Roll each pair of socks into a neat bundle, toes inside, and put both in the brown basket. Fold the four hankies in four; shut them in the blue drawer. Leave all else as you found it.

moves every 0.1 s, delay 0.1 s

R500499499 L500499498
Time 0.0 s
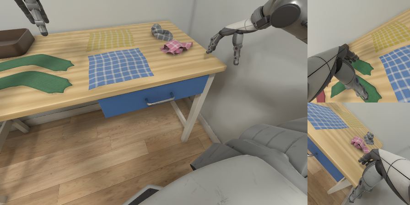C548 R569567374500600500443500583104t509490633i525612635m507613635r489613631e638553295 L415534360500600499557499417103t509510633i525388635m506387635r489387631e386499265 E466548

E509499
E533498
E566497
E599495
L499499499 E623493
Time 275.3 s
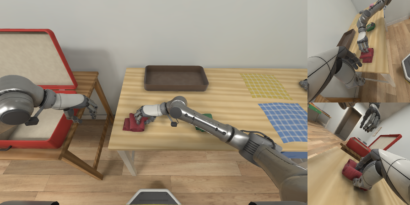C550 R482656344458591502410457504020t515530634i525565636m506567636r489563632e596620292 L428616325500600500417500444036t514476635i525423636m506423635r488423631e351587248 E500550

R501501499t501505500i499492499m500494499r500494500
R501502499t501506500m500494500r500494499
Rt501507499i500495499m500494499r500493499
R502503499t501504499m500498499r500496499
Rt501509498i499492498m500496498r500497500
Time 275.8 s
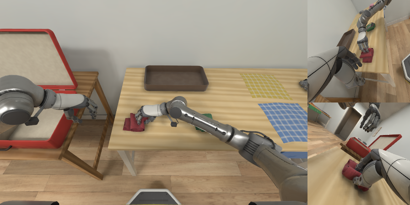C550 R482656345457590502410457504014t516533635i526562637m507564636r489556632e596620292 L428616325500600500417500444036t514476635i525423636m506423635r488423631e351587248 E500550

Rt502515496i498489496m500494497
Rt502518495i497487496
Rt502517495
Rt501515495m499494498
Rt501515495r500497499
Rt501515495
R501503499t501514495i498488495m500493497
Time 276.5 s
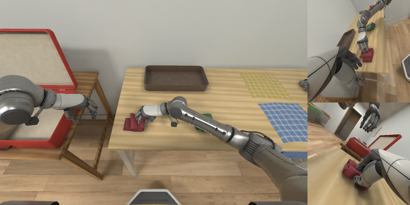C550 R482656345457590502410457504009t516537634i525561637m507563636r488556633e596620292 L428616325500600500417500444036t514476635i525423636m506423635r488423631e351587248 E500550

Rt501514495
Rt501515495
Rt501515496
Rt501515496
R501499498t501515496
R501493498t501515495
R499485499t501515495i498488496
R498477499t501515495
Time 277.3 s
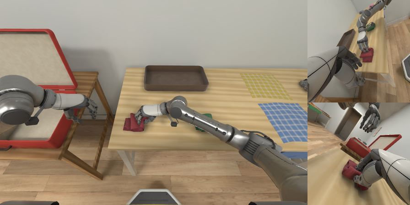C550 R482654344458591502410458504008t516537634i525560636m507562635r488555632e596619293 L428616325500600500417500444036t514476635i525423636m506423635r488423631e351587248 E500550

R498472499t501515495
R499470499500501499500t501515495m499494498r500498499
R500470500500503500500t501515495
R501471500500504500500t501516495
R501471501500505500500t502516495
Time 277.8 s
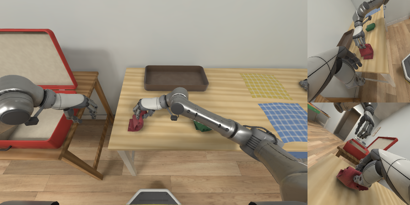C550 R481639344458591503409458506008t516537634i526559636m506561636r488554632e597616296 L428616325500600500417500444036t514476635i525423636m506423635r488423631e351587248 E500550

R502471503500506500500t502516495
R503473505500506500500t502516495
R503473507500506501500t502516495
R503476509500508501500t502516495
R504482510500511500500t502516495
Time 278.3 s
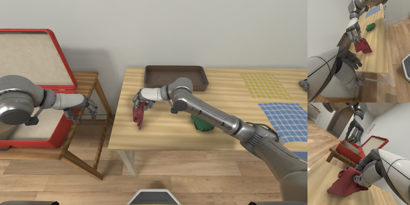C550 R482625347459591507410458515007t516536634i526559636m506561636r488554632e597614298 L428616325500600500417500444036t514476635i525423636m506423635r488423631e351587248 E500550

R507487513500513499500t502516495
R509491515500513499500t502516495
R512493517500513499500t502516495
R514493520500513500500t502516495
R515494521500513500500t502516495
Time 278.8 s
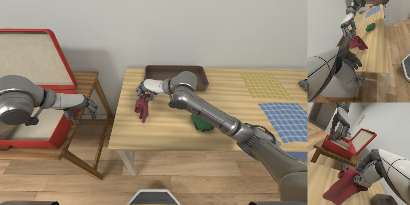C550 R487618357463592516417460538007t516536634i526559636m506561636r488554632e595617297 L428616325500600500417500444036t514476635i525423636m506423635r488423631e351587248 E500550

R515494521500512499500t502516495
R515495521500511499500t502516495r500498500
R515495521500511499500t502516495
R516496522500511499500t502516495
R516496521500511499500t502516495
